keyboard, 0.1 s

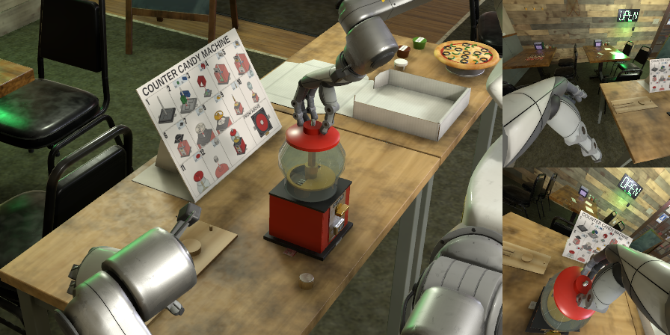R 125 809 1435, -7 100 -5, -68 -1 73, 38, tips 14 24 133, 26 78 135, 7 79 135, -12 74 131. L -154 700 798, 22 84 50, 91 0 -40, 104, tips 9 10 133, 25 -112 135, 6 -113 135, -11 -113 131. Base. Camera 1092, 0 54 84, 100 0 0

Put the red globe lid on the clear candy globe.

R> r2 z17 index 0 2 0 ring 0 1 0
